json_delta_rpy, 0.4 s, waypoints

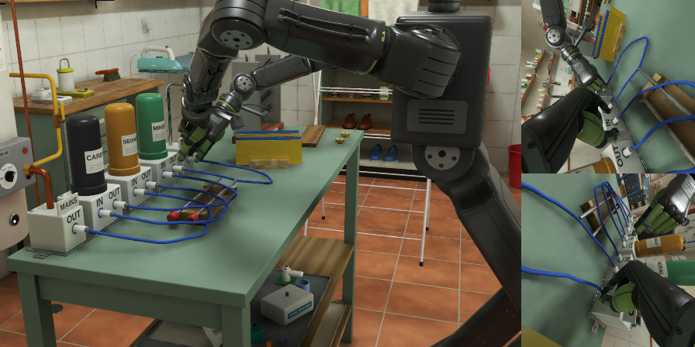R 628 -133 52, 52 0 -86, 1 100 0, 0, tips 15 38 125, 16 56 126, 7 43 70, -10 41 62, -21 40 56. L 579 45 110, 51 0 -86, -1 100 0, 19, tips 15 -23 124, 15 -71 125, 7 -44 74, -10 -41 66, -22 -39 60. Base. Camera -14 1267 474, 30 -91 -29, -95 -32 -1

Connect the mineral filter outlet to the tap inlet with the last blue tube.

{"right": {"position": {"x": -2.1, "y": -0.3, "z": -1.2}, "rotation": {"roll": -0.1, "pitch": 0.3, "yaw": 0.0}, "thumb": {"thumb_x": 0.0, "thumb_y": 2.9, "thumb_z": -1.7}, "index": {"index_x": 0.2, "index_y": -4.3, "index_z": -1.7}, "middle": {"middle_x": 0.0, "middle_y": 0.0, "middle_z": -0.1}, "ring": {"ring_x": 0.1, "ring_y": -0.1, "ring_z": -0.5}, "little": {"little_x": -0.4, "little_y": 0.3, "little_z": 0.0}}, "left": {"position": {"x": -0.8, "y": -0.2, "z": 0.7}, "thumb": {"thumb_x": 0.0, "thumb_y": -0.1, "thumb_z": 0.0}, "index": {"index_x": 0.0, "index_y": 0.2, "index_z": 0.0}, "middle": {"middle_x": 0.0, "middle_y": 0.0, "middle_z": 0.1}, "ring": {"ring_x": 0.0, "ring_y": 0.0, "ring_z": 0.1}, "little": {"little_x": 1.0, "little_y": 0.5, "little_z": -0.6}}, "base": {"forward": -0.5, "left": 0.0, "turn_left": 0.0}}
